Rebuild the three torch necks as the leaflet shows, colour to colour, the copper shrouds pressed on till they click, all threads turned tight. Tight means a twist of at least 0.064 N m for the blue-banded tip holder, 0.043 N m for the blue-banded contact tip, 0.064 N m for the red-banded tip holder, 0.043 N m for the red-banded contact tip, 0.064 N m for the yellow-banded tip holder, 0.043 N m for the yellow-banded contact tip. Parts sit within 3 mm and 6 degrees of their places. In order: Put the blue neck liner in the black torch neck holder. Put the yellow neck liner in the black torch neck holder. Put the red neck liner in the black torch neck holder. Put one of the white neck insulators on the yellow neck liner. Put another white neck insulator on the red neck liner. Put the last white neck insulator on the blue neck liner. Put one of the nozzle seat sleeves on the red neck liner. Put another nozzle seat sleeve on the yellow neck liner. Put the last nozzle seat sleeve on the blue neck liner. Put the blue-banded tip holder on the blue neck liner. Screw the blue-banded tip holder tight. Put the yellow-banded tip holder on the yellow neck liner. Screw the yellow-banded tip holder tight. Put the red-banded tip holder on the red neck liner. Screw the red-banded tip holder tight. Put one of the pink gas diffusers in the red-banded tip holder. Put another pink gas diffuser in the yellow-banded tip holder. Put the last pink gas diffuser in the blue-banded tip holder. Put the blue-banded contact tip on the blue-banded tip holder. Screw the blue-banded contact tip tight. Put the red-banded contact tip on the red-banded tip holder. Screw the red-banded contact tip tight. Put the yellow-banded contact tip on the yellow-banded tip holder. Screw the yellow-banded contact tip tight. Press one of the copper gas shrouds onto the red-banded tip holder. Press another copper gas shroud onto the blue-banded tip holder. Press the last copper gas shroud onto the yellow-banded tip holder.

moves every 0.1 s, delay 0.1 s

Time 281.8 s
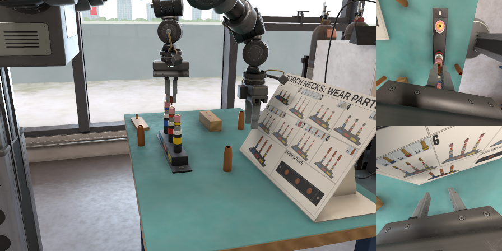C518 R549574477500600500515500401046e510476436 L487560496500600500403500477009e480465550

L500499500500444500500e500499499
L500500501500444500500e500496499
L500500500500455500500
L499500499499476500500
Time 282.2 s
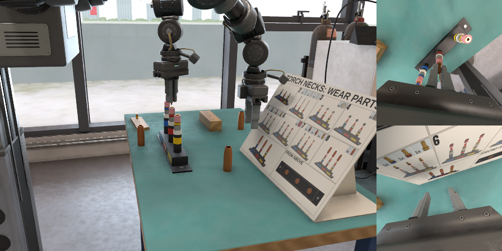C518 R549574477500600500515500401046e510476437 L487560496500600500442500418009e480465550

L500500500500492500500
hold
hold
hold
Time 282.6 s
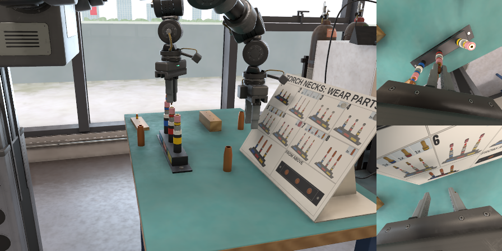C518 R549574477500600500515500401046e510476437 L487560496500600500448500414009e480466551

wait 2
L500501500
L500502500
L500504499
L500506499
L500506500
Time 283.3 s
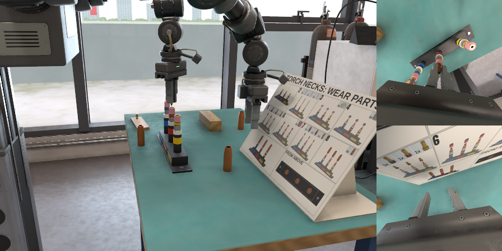C518 R549574477500600500515500401046e510476437 L487561496500600500448500414009e480467550

L500505500
L499503500
hold
L499501500
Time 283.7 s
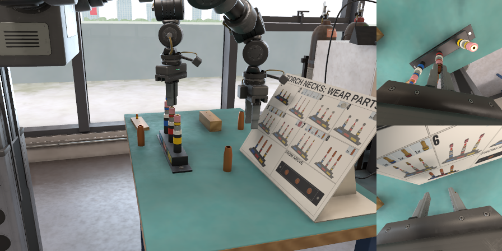C518 R549574477500600500515500401046e510476437 L488563496500600500448500414009e480468550

hold
hold
L499501500500522500500e499494497
L499501500500544500500
L499501500500557500500
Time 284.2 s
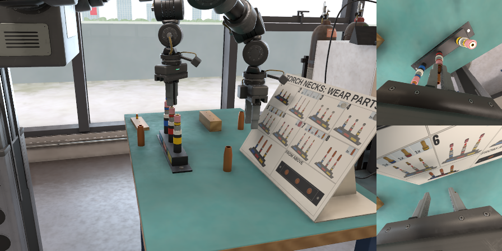C518 R549574477500600500515500401046e510476436 L487563496500600500428500431009e480466550

L499501500500559500500e499489495
L499501500500559500500
L499501500500559500500
L500501500500558500500e498488492
